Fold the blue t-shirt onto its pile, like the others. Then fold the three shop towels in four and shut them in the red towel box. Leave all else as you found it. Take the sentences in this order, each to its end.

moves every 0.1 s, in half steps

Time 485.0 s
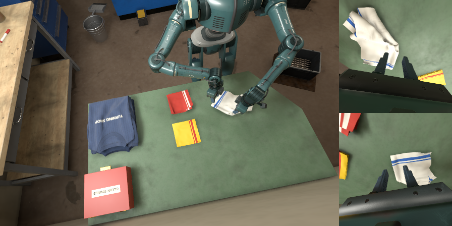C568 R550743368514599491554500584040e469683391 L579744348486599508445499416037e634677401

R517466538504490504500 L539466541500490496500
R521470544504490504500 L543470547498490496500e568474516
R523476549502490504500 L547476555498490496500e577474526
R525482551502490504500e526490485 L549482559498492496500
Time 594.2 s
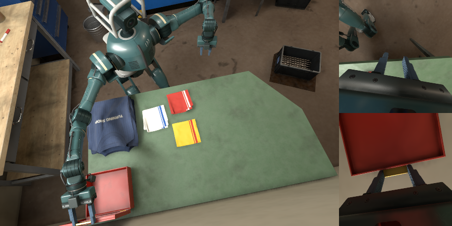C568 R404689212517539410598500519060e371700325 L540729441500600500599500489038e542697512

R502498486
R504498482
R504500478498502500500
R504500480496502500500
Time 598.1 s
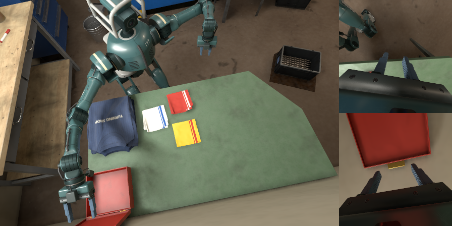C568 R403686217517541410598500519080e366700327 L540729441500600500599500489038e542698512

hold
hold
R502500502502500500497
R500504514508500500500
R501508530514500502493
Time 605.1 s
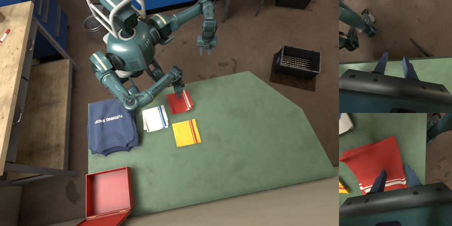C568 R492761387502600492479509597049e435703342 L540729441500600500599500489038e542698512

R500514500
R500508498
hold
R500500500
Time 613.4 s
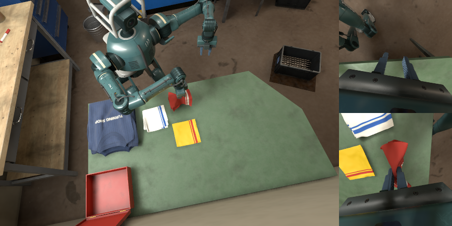C568 R496733369500600500479500598009e428691338 L540729441500600500599500489038e542697512

hold
hold
hold
hold
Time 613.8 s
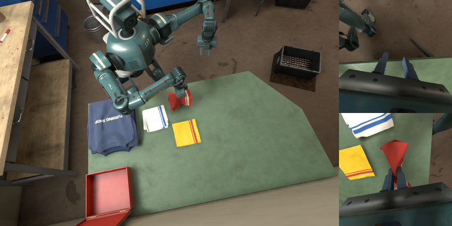C568 R496733369500600500479500598009e428691338 L540729441500600500599500489038e542697512

hold
hold
hold
hold
hold
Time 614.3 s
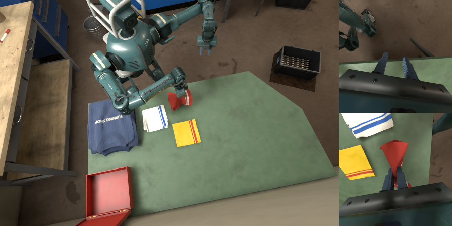C568 R496733369500600500479500598009e428691338 L540729441500600500599500489038e542697512

R496490494500504500500
R492476484500508498500
R483458472500514498500
R477446463500518498500
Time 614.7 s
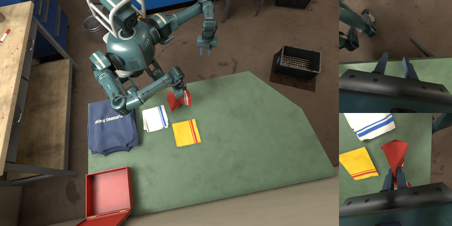C568 R494728366501600500485500599009e425689336 L540729441500600500599500489038e542697512

R471442459500518496500e462468485
R467446457500518496500e452458485
R465450455500518496500e448456487
R463454455500520498500e452468489
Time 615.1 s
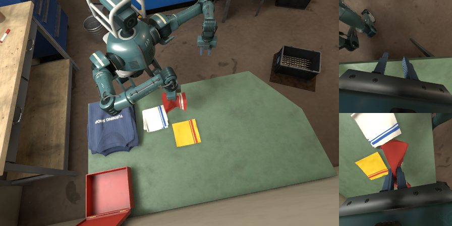C568 R487716356504600500499500600009e415681333 L540729441500600500599500489038e542697512

R461460453500520498500e454482487
R459468453500520498500e450492485
R457476451500520496500e446494485
R453484449498522494500
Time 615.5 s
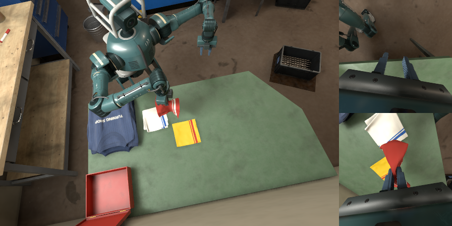C568 R479709347506600499512500599009e404678330 L540729441500600500599500489038e542697512

R447488445496524494500
R443488443496524494500
R437488441496526494500
R431490440494526494500
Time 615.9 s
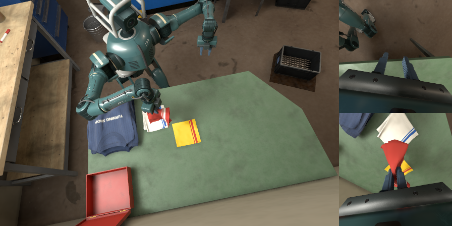C568 R465706334511599494533502594009e389679327 L540729441500600500599500489038e542697512

R425492438494526494500e418506500
R421492436496526494500
R419492436496526494500
R415492434494526494500
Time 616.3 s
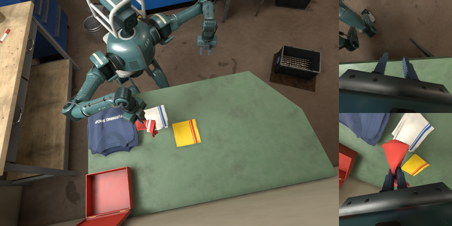C568 R450704321514598489549503587009e371682328 L540729441500600500599500489038e542697512

R413492434494526494500
R413494434496526494500
R413496434496526494500
R412496432494526494500e437514523
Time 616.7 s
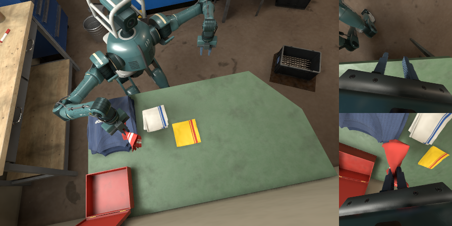C568 R431703307517597482565502576008e356687331 L540729441500600500599500489038e542697512

R412496432494528494500
R415496434494528492500
R417498436494526494500
R419498436494524494500
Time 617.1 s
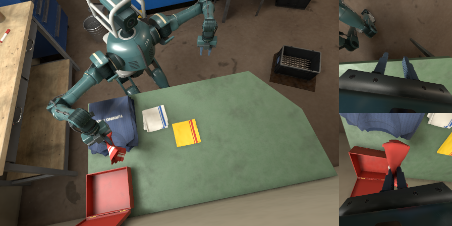C568 R410702291518595474581501559008e345690336 L540729441500600500599500489038e542697512

R423500436496522496500
R427500442496520498500
R455500465
R486500488
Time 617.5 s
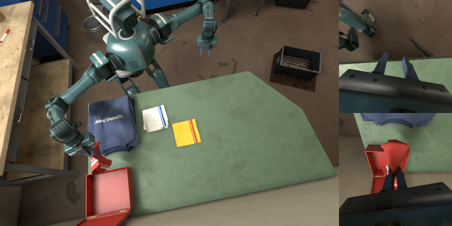C568 R396702279517594469588500548008e341692339 L540729441500600500599500489038e542697512

hold
hold
hold
hold
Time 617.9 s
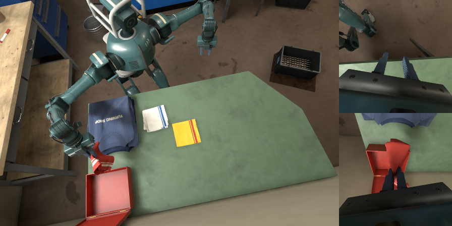C568 R395702279516594469588500548008e341692339 L540729441500600500599500489038e542697512

R463502471498508500500
R427506442498516498500
R410510432498516498500
R412508432496516500500
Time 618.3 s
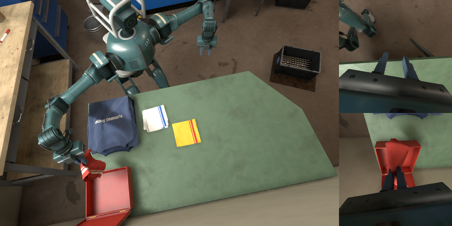C568 R383703269515593467592500540008e340693339 L540729441500600500599500489038e542697512

R419508434496516500500e502492502
R425512438496516500500
R433512441494518500500
R443516445496518500500
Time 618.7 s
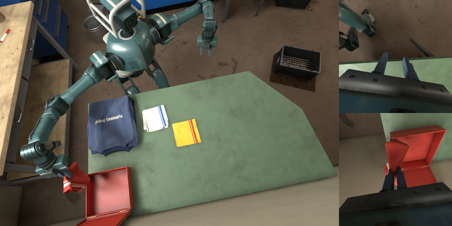C568 R366705255511592463596500528008e342692338 L540729441500600500599500489038e542697512

R455516453496516500500
R469518461496512500500
R481524468498508500500
R487532474
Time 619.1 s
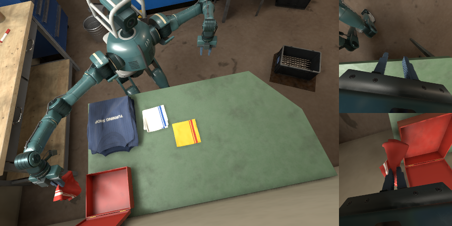C568 R359709247508591460598499519008e346691336 L540729441500600500599500489038e542697512

R492540478
R494542480
R498540482
R502536484500500502500
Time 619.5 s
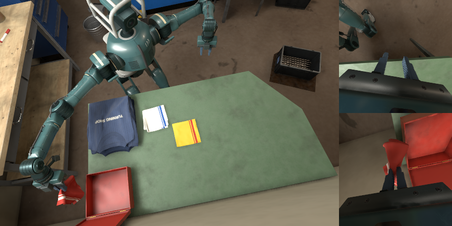C568 R357718242508591460598500518008e348693334 L540729441500600500599500489038e542697512

R514532488502500502500
R528526491506500502500
R540524495506500502500
R546522497506500502500
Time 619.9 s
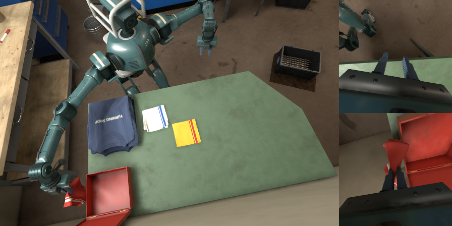C568 R363725239507593463598500518008e353694332 L540729441500600500599500489038e542697512

R544520497506500500500
R544520499506500500500
R540520499504500500500
R538518499504500500500
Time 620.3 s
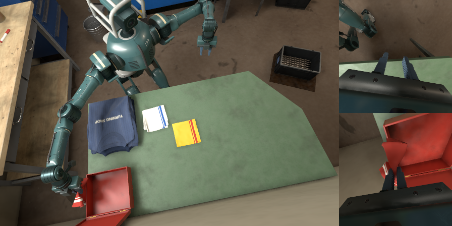C568 R372730239506594467598500518008e358695329 L540729441500600500599500489038e542697512

R538518501504500500500
R538518501
R536516501502500502500
R534516501504498502500e520494496
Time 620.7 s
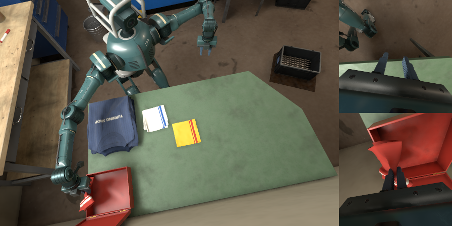C568 R380733239506595469598500518008e362696328 L540729441500600500599500489038e542697512

R526512501504500500500e516496498
R518506502
R508504502
hold
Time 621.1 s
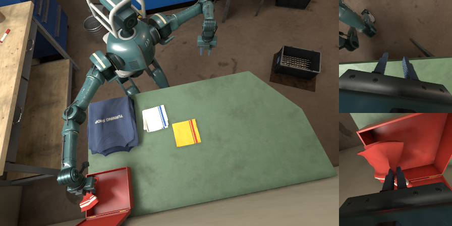C568 R384735239506596471598500518008e364696327 L540729441500600500599500489038e542697512

R500500500
hold
hold
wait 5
R506504502
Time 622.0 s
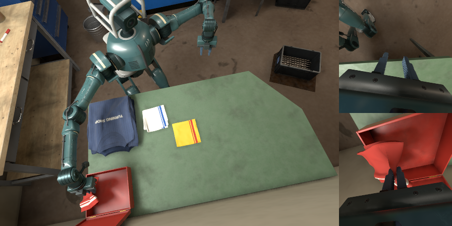C568 R385736239506596471598500518008e364696327 L540729441500600500599500489038e542697512

R512510502
R520518502
R526522503502500500500
R528524503
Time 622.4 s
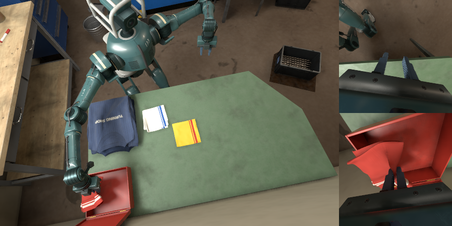C568 R389740240505596472598500518008e365697327 L540729441500600500599500489038e542697512

R528524503
R528522503
R526524503502498500500
R524524501
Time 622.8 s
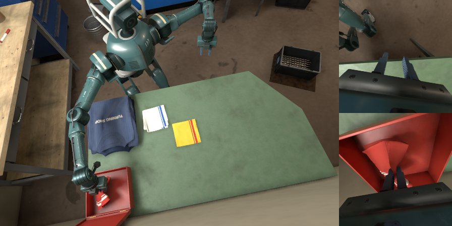C568 R395745241506596473598500519008e367700326 L540729441500600500599500489038e542697512

R522524502502500502500
R522524502
R522524502
R520526502
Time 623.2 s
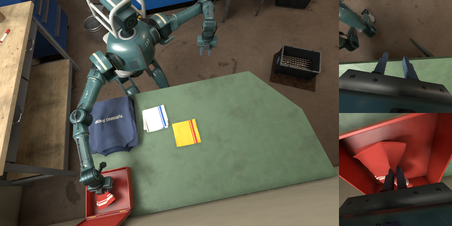C568 R400750241505596473598500519008e370702326 L540729441500600500599500489038e542697512

R520524504502500500500
R518522504
R516520502502500500500
R516518502
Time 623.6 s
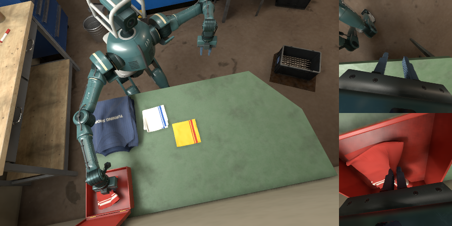C568 R404755241505597475598500519008e373704325 L540729441500600500599500489038e542697512

R518518504502500500500
R516518504
R514516502
R512510502
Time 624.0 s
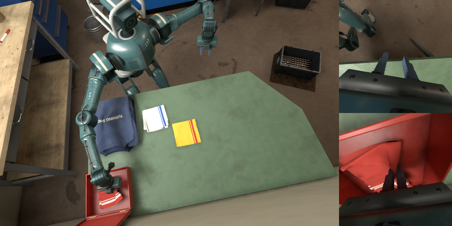C568 R407759242505597476598500518008e376705325 L540729441500600500599500489038e542697512

R508506502502500500500
hold
R502502500
hold
hold
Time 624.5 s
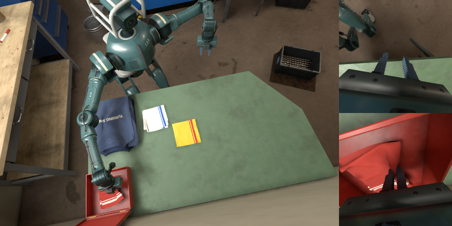C568 R408759242504597476598500518008e377706325 L540729441500600500599500489038e542697512

R502504504500502500500
R502504508500506500500
R500504510500508500500
R500504510500506498500
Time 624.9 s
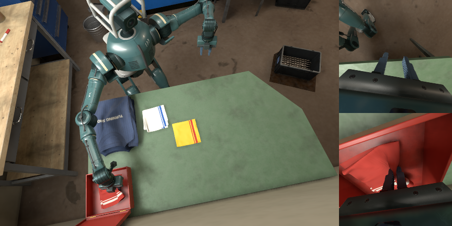C568 R408760244503597476599500514008e375706325 L540729441500600500599500489038e542697512

hold
hold
hold
hold
R502504502500500500504
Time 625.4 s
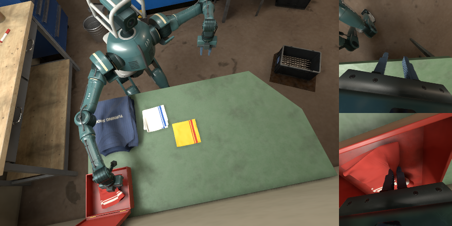C568 R408760244504597476599500514008e373706325 L540729441500600500599500489038e542697512

R504504502500500502510
R506502502502500502505
R506502500502502500505
R508502500
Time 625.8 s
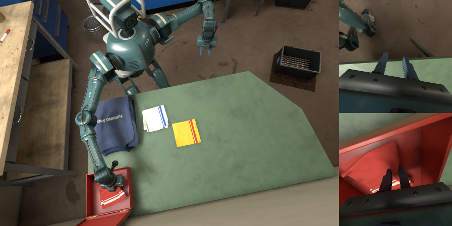C568 R410760244503597476599500513022e375706325 L540729441500600500599500489038e542697512

R508502500500500500514
R508502500
R506500502
R506498502
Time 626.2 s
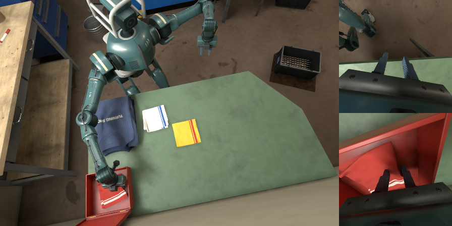C568 R411760245503597476599500513032e376706325 L540729441500600500599500489038e542697512

R506496502e500494500
R508492502e500490502
R504486502
R500480504498498498500
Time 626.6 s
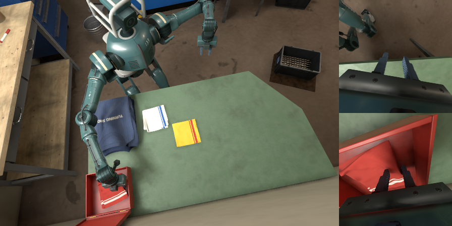C568 R413758245503597476599500513032e376704325 L540729441500600500599500489038e542697512

R498474504
R496466504498498500500
R496462506498496500500
R496466506
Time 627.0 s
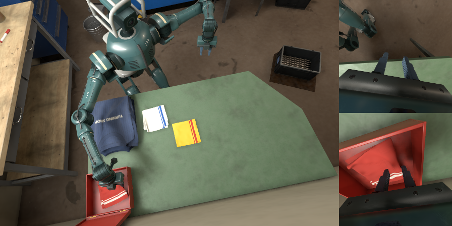C568 R412750247504597474599500516032e372702325 L540729441500600500599500489038e542697512

R496476504
R498488502
hold
R500500500
hold
R498500500
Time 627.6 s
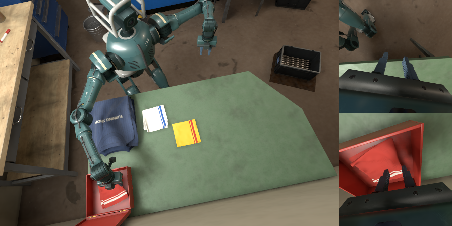C568 R411748247504597475599500516032e371701325 L540729441500600500599500489038e542697512

R484500500500498500500
R468498501500496500496
R448496501502492500500
R436496503502490502495
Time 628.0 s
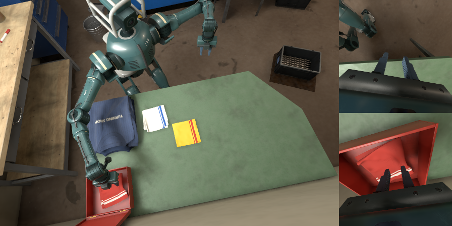C568 R405747247505597475598500519028e366701327 L540729441500600500599500489038e542697512

R434498505502488502500
R442498505504488500496
R450500505504490500500
R456502507502490502500
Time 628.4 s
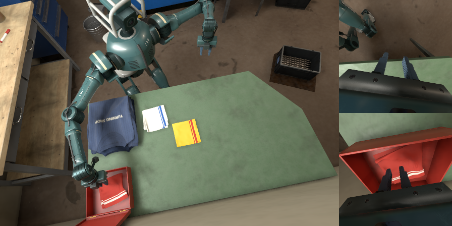C568 R393747248507597477596500527021e358701329 L540729441500600500599500489038e542697512

R464506509502490502500
R470514509502492500500
R476522509502494500500
R482528506502494502500
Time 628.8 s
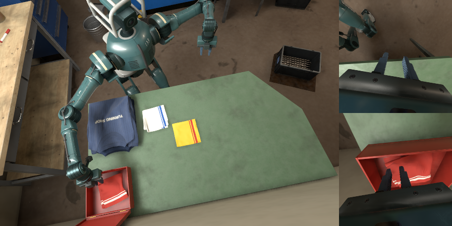C568 R385750250508598480594500534021e353702331 L540729441500600500599500489038e542697512

R490526504502496502500
R496522502502498500500
R498520500
R500520500
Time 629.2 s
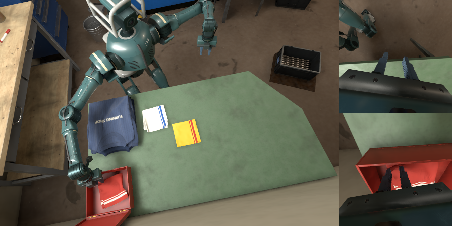C568 R383755251507598481593500536021e352704331 L540729441500600500599500489038e542697512

R502518500
R500516500e498498500
R500516500
R500512500498500500497
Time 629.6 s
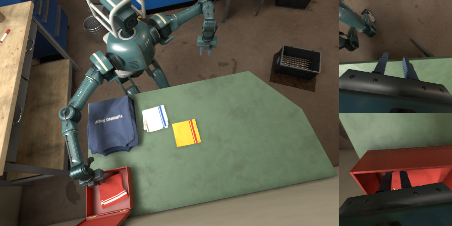C568 R383759251508598481593500536021e352704331 L540730441500600500599500489038e542698512

R500516500500500500508
R496514498
hold
hold
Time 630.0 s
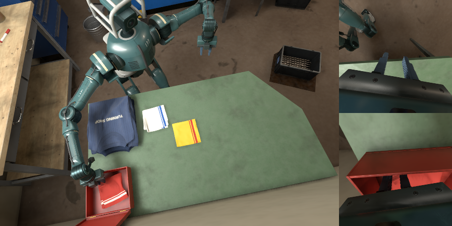C568 R383761251508598481593499536019e352705332 L540729441500600500599500489038e542697512

hold
hold
R500502500
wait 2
R500498500
R500492500
R500480498
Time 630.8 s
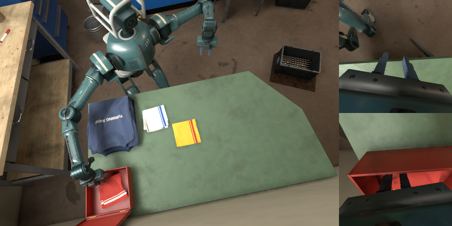C568 R383760251508598481593500536019e352705332 L540729441500600500599500489038e542697512

R502470498
R504464500
R504462500500500500504
R508458500502500502500
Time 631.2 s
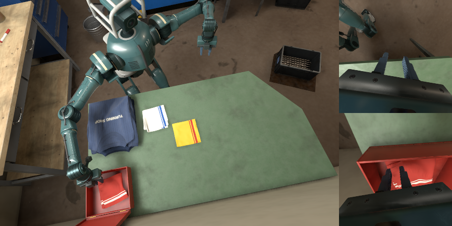C568 R384751251508598481593500536023e353703331 L540729441500600500599500489038e542697512

R512454500504500502504
R520450500504500502500
R528446499506500502503
R536440499506500502500
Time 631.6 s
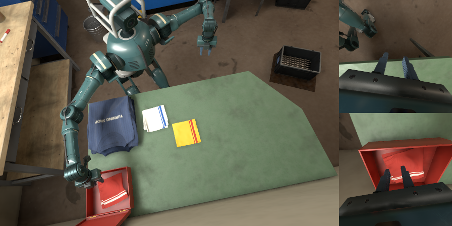C568 R389740250506599485593500536029e359699329 L540729441500600500599500489038e542697512

R538438499504500502500
R532448499504500502500
R524464499
R514482500
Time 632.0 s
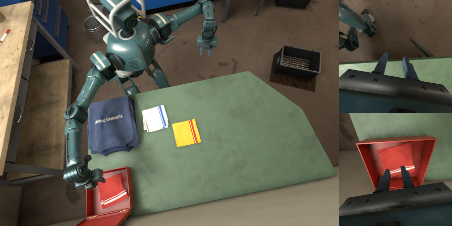C568 R395730250505599487593500536029e368694326 L540729441500600500599500489038e542697512

hold
hold
hold
R510496512502494500500
R525492527502488500504e480494504
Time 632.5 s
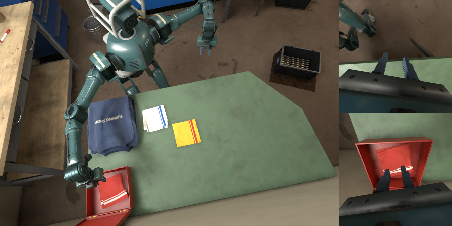C568 R397729252506599488592500539029e368693327 L540729441500600500599500489038e542697512

R541488545502482502500
R551484561502476502500
R556484567502472502500
R556486569502472502503
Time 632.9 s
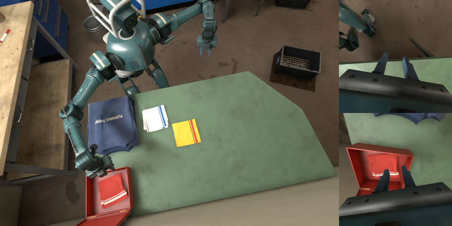C568 R408725265506599489583501555035e362693328 L540729441500600500599500489038e542697512

R556490571504472500500
R552490571504472500500
R552492571504474502500e494494504
R550494571502474502503
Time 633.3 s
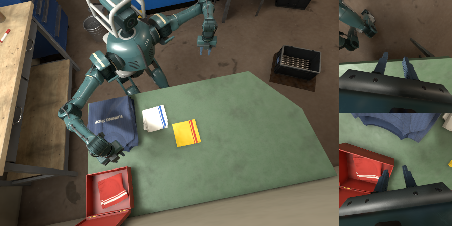C568 R420724281506600493570501571038e360693329 L540729441500600500599500489038e542697512

R550494573502472500500
R546496573504472502500
R546498573504472502500
R546498575502472502503
